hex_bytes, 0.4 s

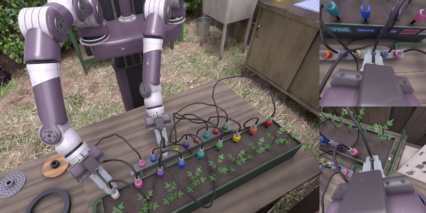R -186 561 235, 55 73 -40, -58 -1 -82, 11. L -26 627 414, 17 74 -65, -97 1 -25, 11. Base. Camera 706, -5 70 71, 100 6 0

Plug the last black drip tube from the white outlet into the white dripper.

7867F78857FA7FE80DFFF7817F48747FD7F77FCFFA800800800
